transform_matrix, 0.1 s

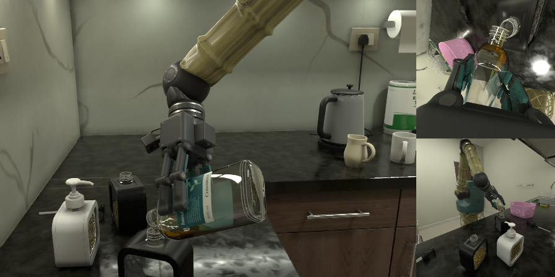R 716 -211 183, 4 68 -73, -68 -52 -52, 53. Camera 750 376 455, -11 -96 -27, -99 11 0
matrix: 0.736 -0.676 0.043 0.716 -0.519 -0.522 0.677 -0.211 -0.435 -0.521 -0.735 0.183; gripper: 0.053

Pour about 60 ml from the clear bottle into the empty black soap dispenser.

matrix: 0.732 -0.680 0.037 0.717 -0.518 -0.521 0.678 -0.211 -0.442 -0.515 -0.734 0.184; gripper: 0.043
